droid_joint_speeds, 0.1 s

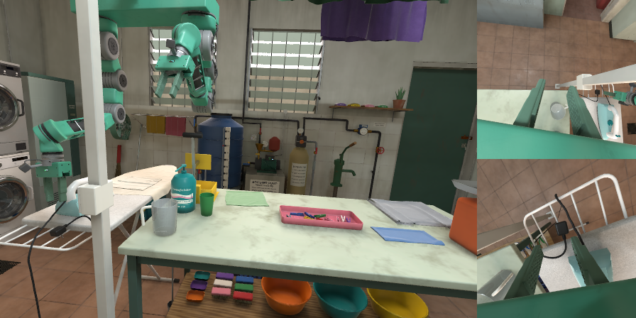R joints -8 -31 26 90 33 -93 -141, 334 -167 153, 11 11 -99, -7 -99 -12, 52. L joints 9 -67 62 132 48 -119 -151, 321 254 535, 52 -5 -85, -10 -100 0, 40. Torso joints 627. Base. Camera 990 616 488, -97 -18 -18, -19 98 5

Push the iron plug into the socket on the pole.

[0.03, 0.22, -0.13, -0.34, 0.04, 0.16, -0.15, 0.50, 0.01, -0.01, -0.01, 0.01, 0.00, 0.00, -0.01, 0.62, 0.000, 0.000, 0.000, 0.00]
